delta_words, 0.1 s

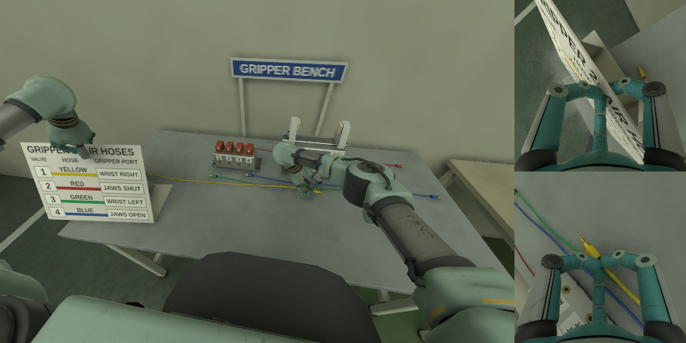R 234 593 448, 57 82 -9, -81 57 13, 2, tips 0 -8 130, 9 3 133, -8 2 132. L -604 385 450, -45 88 13, 18 -6 98, 3, tips 0 17 134, 5 -2 131, -6 -3 131. Base. Camera 625, 0 73 69, 100 0 0

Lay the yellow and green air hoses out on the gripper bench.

R right 0 close 2t500505498i488496490m513495491 L right 0 tipaway 0 close 3t500499499i498502499m502501499 B500500500
